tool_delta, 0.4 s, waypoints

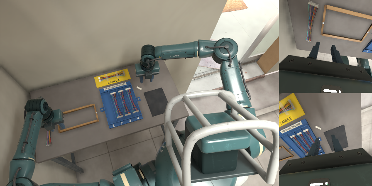R 41 899 545, 0 100 -1, 99 0 16, 39. L -375 920 299, 4 100 -6, 96 -2 27, 38. Base. Camera 1812, 1 89 46, 100 -1 0

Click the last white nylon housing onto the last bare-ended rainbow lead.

R515472533499500574500 L491447518502506509500 B500500500
